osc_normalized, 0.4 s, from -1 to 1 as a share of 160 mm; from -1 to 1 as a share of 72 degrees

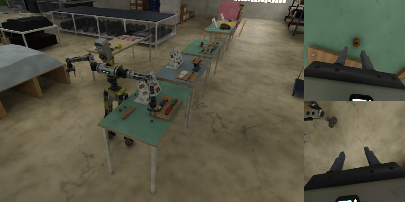R 130 -561 224, 1 0 -100, 76 -65 1, 60. L 247 683 70, 0 0 -100, 14 -99 0, 39. Base. Camera 1717 1372 1313, -76 -36 -54, -44 90 1

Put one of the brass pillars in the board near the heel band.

[0.000, 0.000, 0.000, 0.000, 0.000, 0.000, -0.08, 0.093, -0.040, -0.064, 0.003, -0.004, 0.009, 0.29, 0.000, 0.000, 0.000]
